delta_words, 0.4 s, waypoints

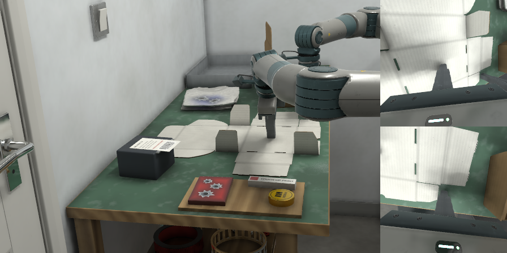R 354 530 1590, 0 100 -1, 25 1 97, 0. L 207 527 1426, 10 91 40, 23 -42 88, 0. Base. Camera 543, -2 32 95, 100 7 0

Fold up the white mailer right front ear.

R left 3 down 2 near 9 tipaway 0 open 1 L down 14 tipnear 1 open 1 B500500500
